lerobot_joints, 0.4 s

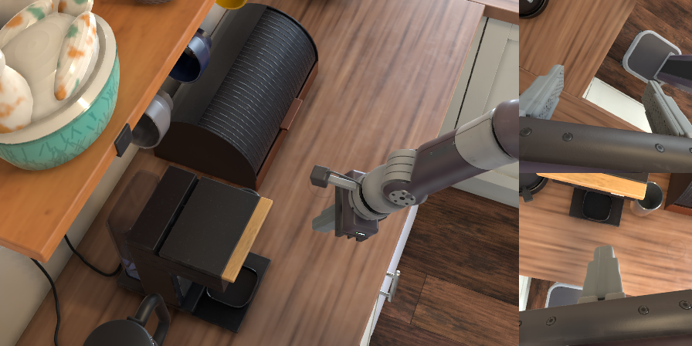R joints -5 17 1 125 -2 5 164, 493 -154 305, 51 4 -86, 34 -92 17, 0. L joints 19 10 -6 128 25 48 75, 377 223 352, 15 -28 -95, -94 -35 -4, 94. Torso joints 918. Camera 308 438 1382, 25 -50 -83, -92 -40 -4
{"right_j1.pos": -4.7, "right_j2.pos": 17.2, "right_j3.pos": 1.3, "right_j4.pos": 125.2, "right_j5.pos": -2.2, "right_j6.pos": 5.3, "right_j7.pos": 163.8, "right_grip.pos": 0, "left_j1.pos": 18.8, "left_j2.pos": 10.0, "left_j3.pos": -6.5, "left_j4.pos": 127.6, "left_j5.pos": 24.8, "left_j6.pos": 48.4, "left_j7.pos": 74.7, "left_grip.pos": 100, "t1.pos": 918.3}

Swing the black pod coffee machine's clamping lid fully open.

{"right_j1.pos": -7.0, "right_j2.pos": 24.0, "right_j3.pos": 6.7, "right_j4.pos": 122.5, "right_j5.pos": 0.0, "right_j6.pos": -18.7, "right_j7.pos": 160.3, "right_grip.pos": 0, "left_j1.pos": 18.8, "left_j2.pos": 9.9, "left_j3.pos": -6.5, "left_j4.pos": 127.7, "left_j5.pos": 24.8, "left_j6.pos": 48.4, "left_j7.pos": 74.7, "left_grip.pos": 100, "t1.pos": 918.4}
